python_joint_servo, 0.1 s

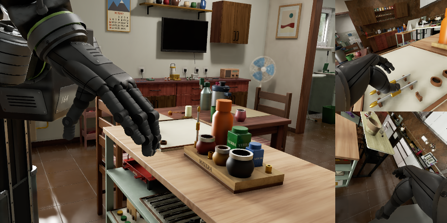R joints 71 115 -56 133 87 -64 36, 353 -422 314, 2 1 -100, 98 -18 2, 81, tips 13 -17 100, 18 95 101, 3 95 102, -10 96 99, -24 93 82. L joints 114 132 -121 68 141 -52 -51, 190 683 93, 43 -34 -84, -84 -50 -22, 36, tips 12 -15 104, 20 -63 105, 5 -63 105, -8 -34 56, -18 -33 50. Torso joints 796. Base. Camera 458 -749 426, -11 97 -21, 99 12 4
right.servo_j([1.243, 2.003, -0.978, 2.318, 1.515, -1.124, 0.620])
right.gripper.move(0.081)
right.move_thumb(0.013, -0.017, 0.100)
right.move_index(0.018, 0.095, 0.101)
right.move_middle(0.003, 0.095, 0.102)
right.move_ring(-0.010, 0.096, 0.099)
right.move_little(-0.024, 0.093, 0.082)
left.servo_j([1.994, 2.304, -2.115, 1.194, 2.467, -0.904, -0.893])
left.gripper.move(0.036)
left.move_thumb(0.012, -0.015, 0.104)
left.move_index(0.020, -0.063, 0.105)
left.move_middle(0.005, -0.063, 0.105)
left.move_ring(-0.008, -0.034, 0.056)
left.move_little(-0.018, -0.033, 0.050)
torso.move(0.796)
base.move(0.000, 0.000, 0.000)

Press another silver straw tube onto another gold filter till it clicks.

right.servo_j([1.242, 2.004, -0.980, 2.319, 1.513, -1.123, 0.620])
right.move_thumb(0.013, -0.017, 0.099)
right.move_index(0.018, 0.095, 0.100)
right.move_middle(0.003, 0.096, 0.102)
right.move_ring(-0.010, 0.095, 0.099)
left.servo_j([2.109, 2.318, -2.155, 1.096, 2.431, -0.944, -0.896])
left.move_index(0.021, -0.063, 0.105)
left.move_ring(-0.008, -0.034, 0.055)
